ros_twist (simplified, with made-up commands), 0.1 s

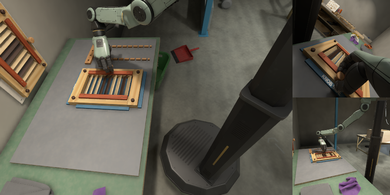R 579 196 76, -2 2 -100, -77 64 3, 33, tips 19 30 148, 31 82 150, 8 82 150, -13 48 79. Base. Camera -122 488 746, 48 -34 -81, -68 -72 -10

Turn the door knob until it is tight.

twist: {linear: {x: 0.006, y: 0.001, z: -0.001}, angular: {x: 0.00, y: 0.00, z: -0.13}}
gripper: {position: 0.026}
thumb: {thumb_x: 0.000, thumb_y: 0.019, thumb_z: 0.000}
index: {index_x: 0.000, index_y: -0.035, index_z: -0.005}
middle: {middle_x: 0.000, middle_y: -0.025, middle_z: 0.000}
ring: {ring_x: 0.000, ring_y: 0.000, ring_z: 0.000}
cmd_vel: {linear: {x: 0.000, y: 0.000}, angular: {z: 0.00}}
